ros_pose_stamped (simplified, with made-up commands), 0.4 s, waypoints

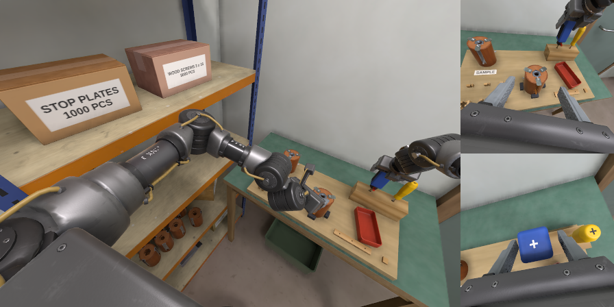R 809 -350 210, 56 -15 -82, -25 -97 0, 75. L 565 -84 241, 70 -44 -56, -53 -85 0, 82. Base. Camera 127 35 740, 67 31 -67, 41 -91 0
right_pose: {position: {x: 0.8094, y: -0.3504, z: 0.2096}, orientation: {x: 0.946, y: -0.120, z: 0.300, w: 0.039}}
right_gripper: {position: 0.0750}
left_pose: {position: {x: 0.5652, y: -0.0839, z: 0.2412}, orientation: {x: 0.848, y: -0.244, z: 0.452, w: 0.129}}
left_gripper: {position: 0.0820}
base: {forward: 0.0000, left: 0.0000, turn_left: 0.000}

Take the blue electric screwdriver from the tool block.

right_pose: {position: {x: 0.8171, y: -0.3530, z: 0.1977}, orientation: {x: 0.945, y: -0.120, z: 0.302, w: 0.040}}
right_gripper: {position: 0.0364}
left_pose: {position: {x: 0.5647, y: -0.0843, z: 0.2413}, orientation: {x: 0.850, y: -0.241, z: 0.450, w: 0.127}}
base: {forward: 0.0000, left: 0.0000, turn_left: 0.001}
